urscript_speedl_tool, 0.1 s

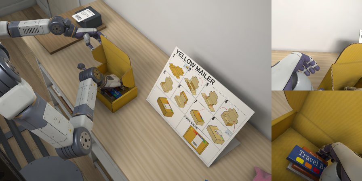R -117 1030 854, 2 100 1, 74 -2 67, 86, tips 15 -4 124, 20 98 126, 4 97 125, -12 98 121, -27 95 107. L -167 887 1005, 56 64 -53, -74 10 -66, 44, tips 12 -19 124, 21 -78 126, 4 -78 125, -13 -78 122, -27 -79 109. Base. Camera 1907, 0 77 64, 100 0 0

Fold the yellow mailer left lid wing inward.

speedl(in_tool([0.000, 0.000, 0.000, 0.00, 0.00, 0.00]), a=5) # right
rq_move(22) # right
set_thumb([0.000, 0.000, 0.000]) # right
set_index([0.000, 0.000, 0.000]) # right
set_middle([0.000, 0.000, 0.000]) # right
set_ring([0.000, 0.000, 0.000]) # right
set_little([0.000, 0.000, 0.000]) # right
speedl(in_tool([0.005, -0.002, 0.000, 0.03, -0.03, 0.01]), a=5) # left
rq_move(126) # left
set_thumb([0.000, 0.000, 0.000]) # left
set_index([0.000, 0.000, 0.000]) # left
set_middle([0.000, 0.000, 0.000]) # left
set_ring([0.000, 0.000, 0.000]) # left
set_little([0.000, 0.000, 0.000]) # left
set_base([0.000, 0.000, 0.00])
